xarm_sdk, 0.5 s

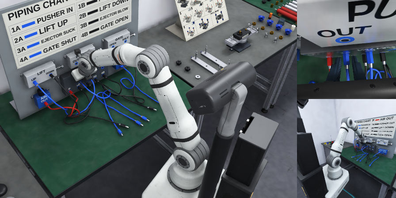R 716 -85 119, 48 -13 -87, -27 -96 -1, 23. Base. Camera -219 809 1222, 37 -62 -69, -83 -55 4
arm.set_servo_cartesian([715.8, -84.5, 118.9, -179.6, -29.8, -15.7])
arm.set_gripper_position(176)
base.move(0.0, 0.0, 0.0)

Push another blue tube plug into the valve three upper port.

arm.set_servo_cartesian([697.7, -82.0, 138.9, -179.7, -30.5, -17.4])
arm.set_gripper_position(219)
base.move(-0.1, 0.0, 0.0)
